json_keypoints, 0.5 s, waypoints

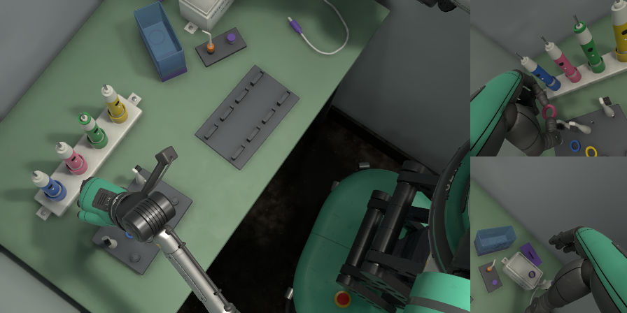R 575 -223 354, 0 0 -100, 100 0 0, 96, tips 15 -12 123, 21 106 124, 4 106 125, -13 107 122, -28 104 102. L 625 230 150, 2 -3 -100, -100 -3 -2, 9, tips 17 -29 106, 18 -63 108, 7 -43 69, -10 -41 61, -22 -40 56. Base. Camera 344 348 1309, 9 -24 -97, -91 -42 2
{"right": {"points": [574.9, -223.2, 473.8, 516.6, -223.4, 353.9, 632.6, -223.3, 353.7], "thumb": [14.9, -12.0, 123.1], "index": [21.1, 105.6, 124.2], "middle": [3.9, 106.3, 125.3], "ring": [-12.5, 106.7, 121.6], "little": [-28.1, 104.4, 102.2]}, "left": {"points": [622.5, 233.9, 269.8, 610.3, 229.3, 149.7, 639.0, 230.2, 150.1], "thumb": [17.5, -29.1, 106.4], "index": [17.8, -62.5, 107.8], "middle": [6.5, -43.3, 68.9], "ring": [-9.9, -41.3, 61.0], "little": [-21.7, -40.4, 55.5]}, "base": [0.0, 0.0, 0.000]}

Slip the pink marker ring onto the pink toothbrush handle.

{"right": {"points": [574.9, -223.5, 473.8, 516.6, -223.5, 353.9, 632.6, -223.4, 353.6]}, "left": {"points": [748.3, 188.9, 327.9, 737.6, 185.1, 207.7, 764.1, 184.2, 208.3], "thumb": [17.4, -30.1, 105.2], "index": [17.7, -59.8, 106.8], "middle": [6.5, -43.3, 68.8], "ring": [-10.0, -41.5, 61.5], "little": [-21.4, -40.4, 55.5]}}
